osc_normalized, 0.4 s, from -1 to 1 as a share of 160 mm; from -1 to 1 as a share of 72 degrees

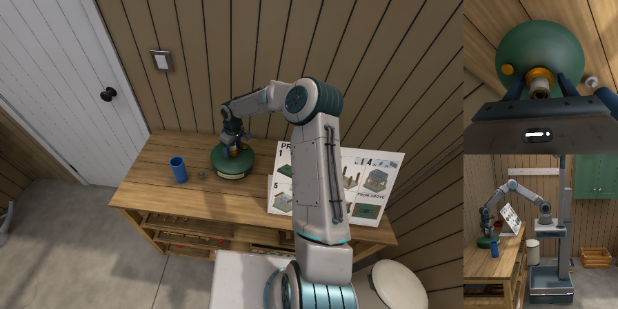R 602 215 896, 0 0 -100, -84 54 0, 70. Base. Head 6 49. Camera 1 158 1552, 66 7 -75, 10 -100 0

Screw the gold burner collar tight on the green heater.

[-0.001, 0.001, 0.001, -0.002, 0.005, 0.666, -0.27, 0.000, 0.000, 0.000, 0.000, 0.000]
